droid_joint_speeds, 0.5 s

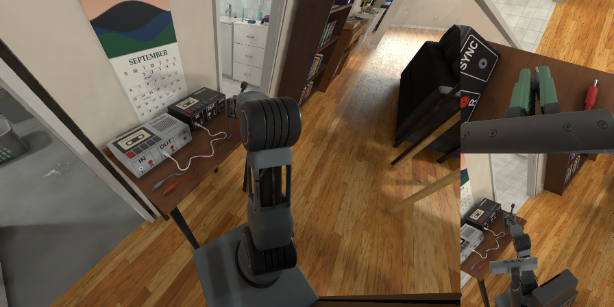R joints 17 21 101 -86 15 -81, 624 -220 63, 71 -48 -52, -59 -80 -6, 10. Torso joints 181. Base. Camera 11 131 488, 61 -30 -73, -45 -89 0

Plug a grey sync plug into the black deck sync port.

[0.12, 0.00, -0.03, 0.09, -0.43, -0.36, 1.00, 0.000, 0.000, 0.000, 0.000]
